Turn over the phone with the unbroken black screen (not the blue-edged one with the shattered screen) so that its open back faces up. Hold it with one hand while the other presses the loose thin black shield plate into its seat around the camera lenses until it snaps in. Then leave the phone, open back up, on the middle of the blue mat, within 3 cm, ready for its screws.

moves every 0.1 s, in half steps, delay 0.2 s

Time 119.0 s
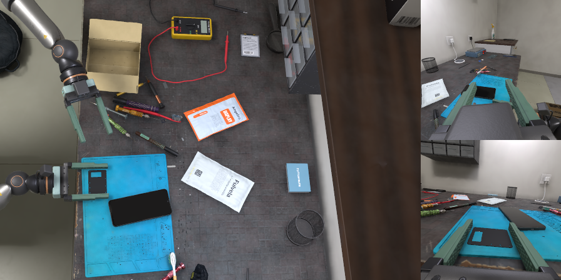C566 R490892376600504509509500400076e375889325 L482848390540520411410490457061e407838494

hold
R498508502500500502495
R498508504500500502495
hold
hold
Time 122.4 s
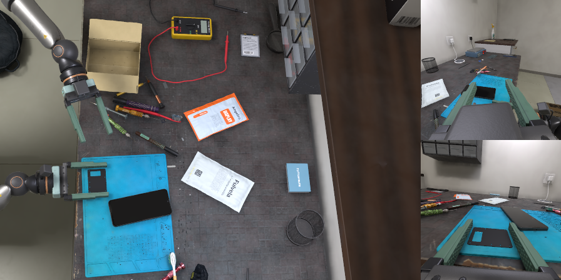C566 R490892377599505511511500401075e376889324 L482848390540520411410490457061e407837494

R498516500
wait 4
R498516500500500504497
R498516500500500504496
R498516498500500504497
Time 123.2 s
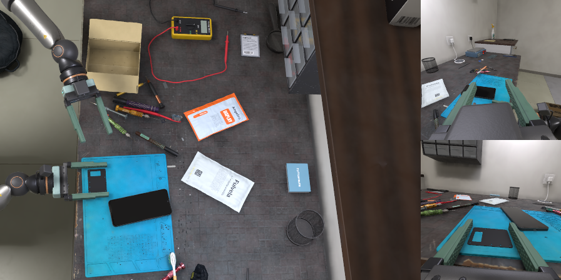C566 R490892377599504511511500401075e375889324 L482848390540520411410490457061e407838494

hold
R498516498500500504497
hold
hold
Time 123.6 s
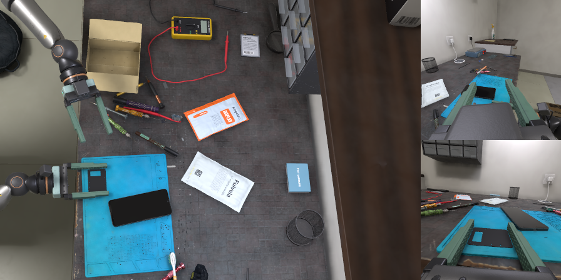C566 R490892377599504511511500401070e375889324 L482848390540520411410490457061e407838494

R498516500500500504496
R498516500500500504508
hold
hold
hold
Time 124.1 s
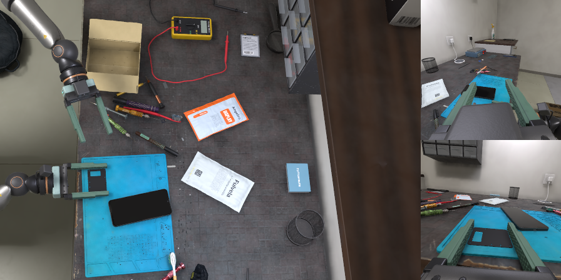C566 R490892377599504511511500401069e375889324 L482848390540520411410490457061e407838494

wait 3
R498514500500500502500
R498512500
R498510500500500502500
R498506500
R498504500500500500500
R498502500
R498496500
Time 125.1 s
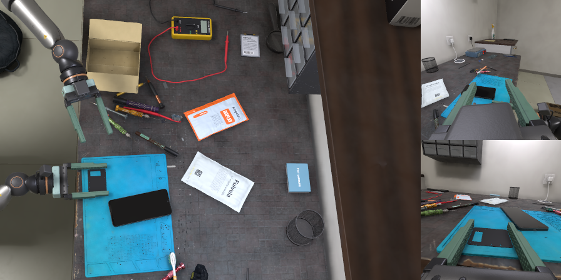C566 R490892377599504511511500401070e375889324 L482849390540520411410490457061e407838494

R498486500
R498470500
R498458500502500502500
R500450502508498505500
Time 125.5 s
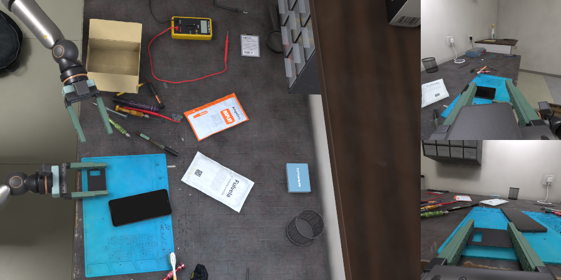C566 R489890377599504511511500401070e375889324 L482848390540520411410490457061e407838494

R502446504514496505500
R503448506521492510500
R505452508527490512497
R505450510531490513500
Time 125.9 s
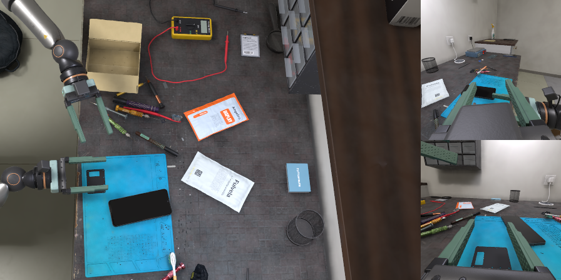C566 R489879378599507514513508401068e379885320 L482848390540520411410490457061e407837494

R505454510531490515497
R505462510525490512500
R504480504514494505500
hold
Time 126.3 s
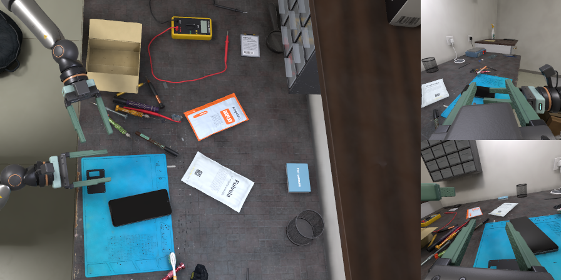C566 R491868380596512524519532407062e384879316 L482848390540520411410490457061e407838494

R500500500500500500500
hold
R500500500500500500514
R500506498498500500500
R498514498492502497500
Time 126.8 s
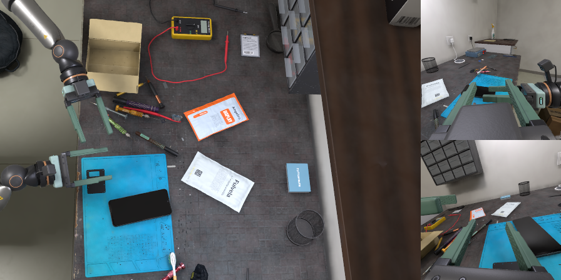C566 R491867380596513526520535409062e385877315 L482849390540520411410490457061e407838494

R494528495485506493500
R493542493477508490500
R491554491471508489500
R489558489469510487500
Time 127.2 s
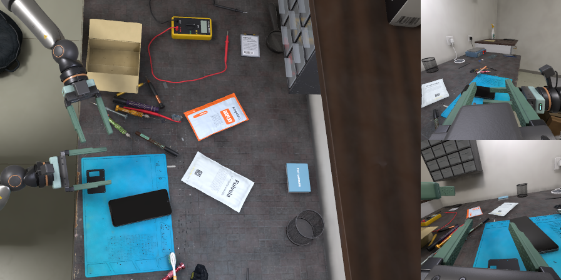C566 R490871379597511522518527405076e384879316 L482848390540520411410490457061e407837494

R489556491473510488500
R493550493479508490500
R496538496486504495500
R498526498
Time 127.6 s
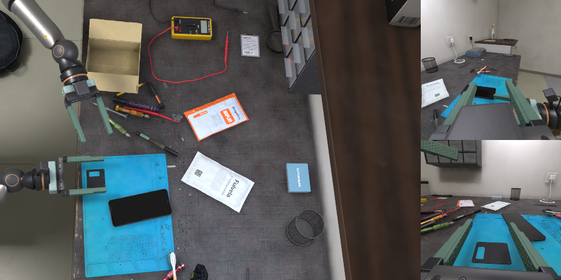C566 R488883377599507513513505401076e378885319 L482849390540520411410490457061e407837494

R500514500
hold
hold
hold
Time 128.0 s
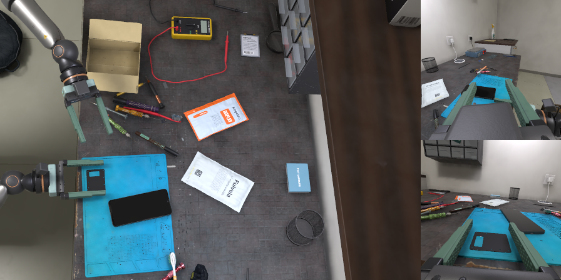C566 R487888377599506512512500401076e376887321 L482848390540520411410490457061e407837494

R500502498
R502506498
R502512498
R502514500
R502512498
R502508498500502500500
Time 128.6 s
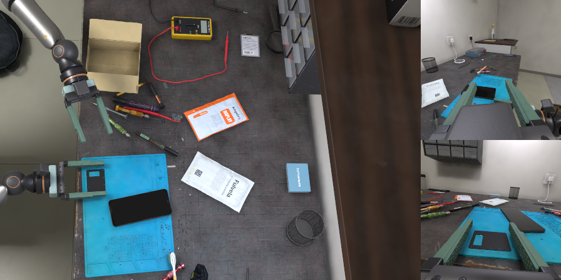C566 R488890377599506512512500401076e375888321 L482849390540520411410490457061e407838494

hold
hold
hold
R500502500
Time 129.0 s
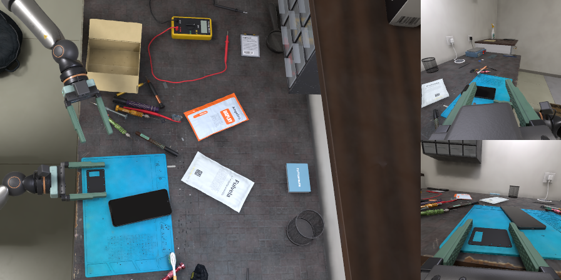C566 R488892377599506511511500401076e375888322 L482849390540520411410490457061e407838494

R500506500
R500510500
R500510500
R500514500
hold
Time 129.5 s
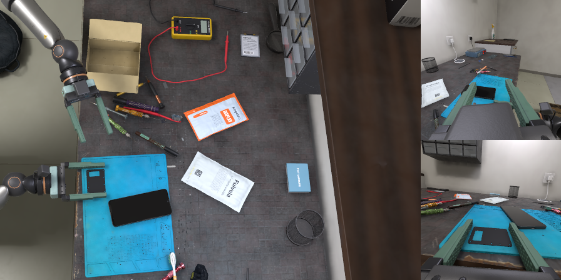C566 R488892377599505511511500401076e375888323 L482848390540520411410490457061e407837494

hold
hold
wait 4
R498514500500500504497
hold
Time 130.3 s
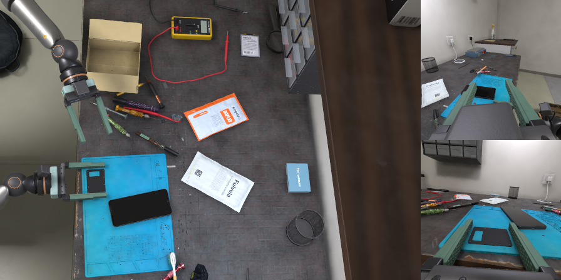C566 R488892377599505511511500401076e375889323 L482848390540520411410490457061e407838494

R500514500500500502497
hold
R500514498500500504497
hold
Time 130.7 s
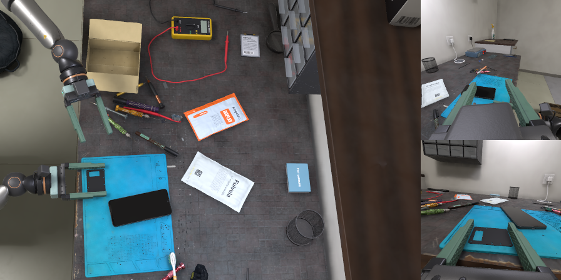C566 R488892377599504511511500401071e375889323 L482848390540520411410490457061e407838494

hold
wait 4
R500514500500500502500
R498512500
R498510500
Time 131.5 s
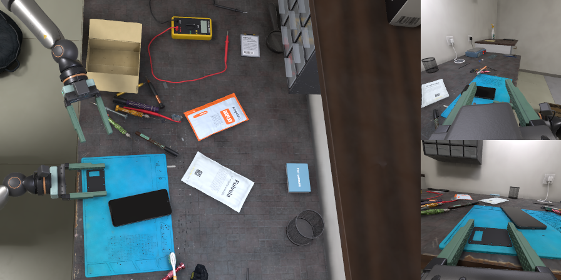C566 R488892377599505512512500401070e375889323 L482848390540520411410490457061e407838494

R498508500500500502500
R498506500
R498504500
R498502500500500500500
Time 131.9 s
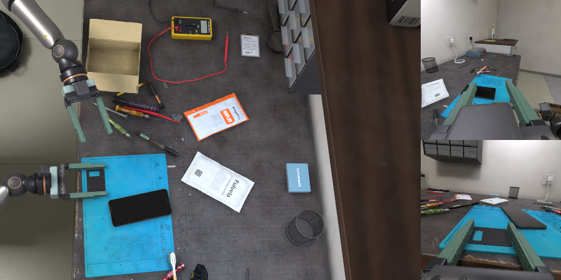C566 R488892377599504512512500401070e375889323 L482848390540520411410490457061e407838494

R500500500
R500498500
R500496500
hold
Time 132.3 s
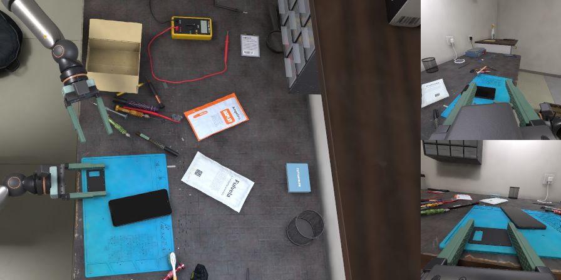C566 R488892377599504512512500401070e374889323 L482848390540520411410490457061e407838494

hold
hold
R500494498
R500490498
R500482500
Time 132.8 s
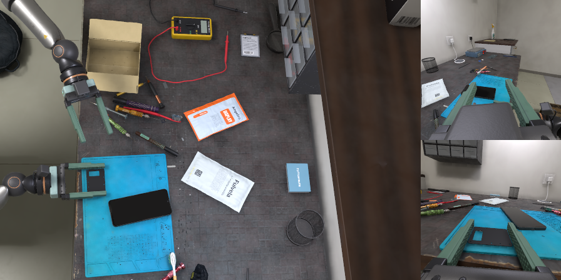C566 R488891377599505512512500401070e375889323 L482848390540520411410490457061e407837494

R500474502502500500500
R502464502506498503500
R502458502510496505500
R504454504513496507497
